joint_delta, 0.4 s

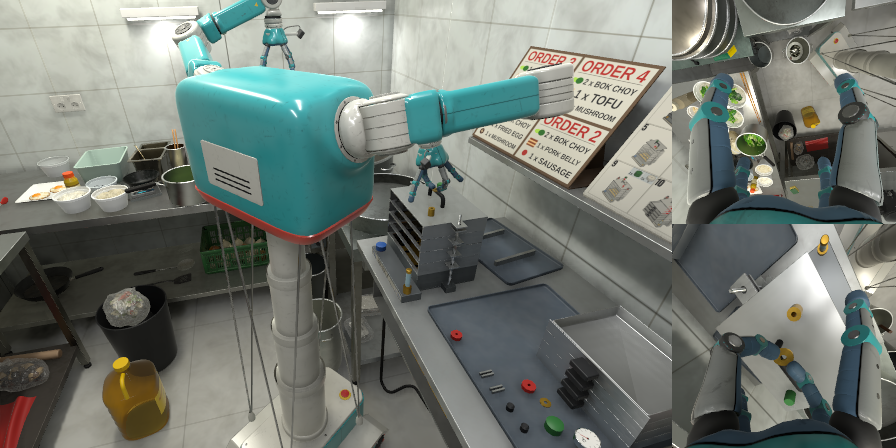R joints 85 61 -90 130 82 -86 22, 344 -248 285, 5 -24 -97, 43 88 -19, 15, tips 0 -15 111, 82 0 119, 0 13 112, -83 0 119. L joints 85 88 -54 99 -70 112 -54, 397 415 536, 0 0 -100, 0 -100 0, 126, tips 0 73 123, 73 0 123, 0 -73 123, -73 0 123. Torso joints 658. Base. Camera -541 -649 746, 65 56 -52, 65 -76 -2

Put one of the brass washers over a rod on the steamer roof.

R514343538286503515512485t500503498i500500500m500494496r497500497 L499500500501500499500500 B500500500
